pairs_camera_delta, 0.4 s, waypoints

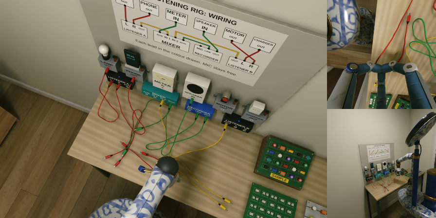R 8 277 1084, -1 37 93, 67 -69 28, 0, tips 0 -7 133, 6 4 133, -8 4 133. Base. Camera 1282, 1 -38 -93

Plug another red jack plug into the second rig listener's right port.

position x=+97 y=+66 z=+66 rotation rx=-0.1 ry=+0.4 rz=-0.1 grip=+12 thumb thumb_x=+0 thumb_y=+16 thumb_z=-14 index index_x=-21 index_y=-12 index_z=-21 middle middle_x=+21 middle_y=-12 middle_z=-21 | base forward=+0 left=+0 turn_left=+0.0
